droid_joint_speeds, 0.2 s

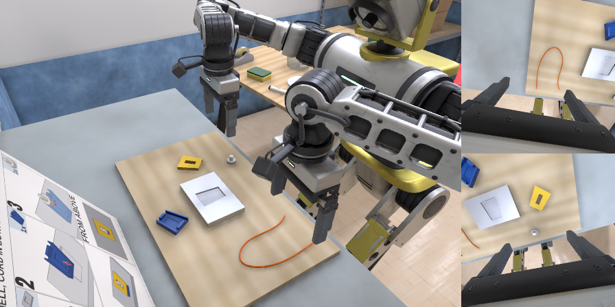R joints 108 39 -89 111 -72 97 -107, 382 -128 138, 0 0 -100, 0 -100 0, 110. L joints 112 51 -93 111 108 -98 61, 394 201 142, 0 0 -100, 0 -100 0, 110. Torso joints 276. Base. Camera 666 510 555, -35 -72 -60, -90 44 -1

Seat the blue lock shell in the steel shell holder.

[0.01, 0.01, 0.00, 0.02, 0.00, 0.00, 0.01, 0.00, 0.01, 0.01, 0.00, 0.02, 0.00, 0.00, 0.01, 0.00, 0.000, -0.004, 0.000, 0.00]
